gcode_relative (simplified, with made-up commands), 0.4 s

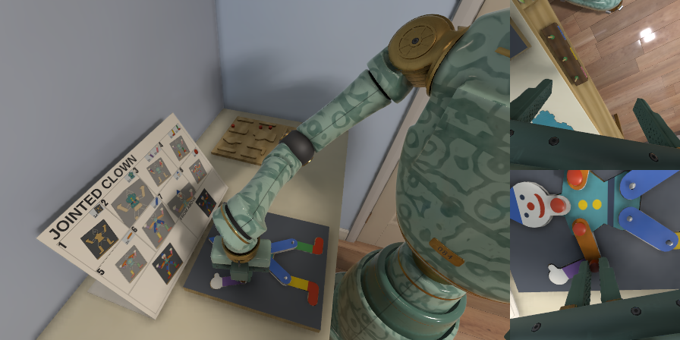R 483 -212 45, 0 0 -100, -80 60 0, 13. L 412 119 177, 0 0 -100, 0 100 0, 110. Base. Camera 596 7 603, -39 -61 -69, -85 53 1

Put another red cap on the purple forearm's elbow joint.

T1 G91 G1 X-0.3 Y-0.8 Z-2.3 A0.0 B0.0 C0.0 S0.0
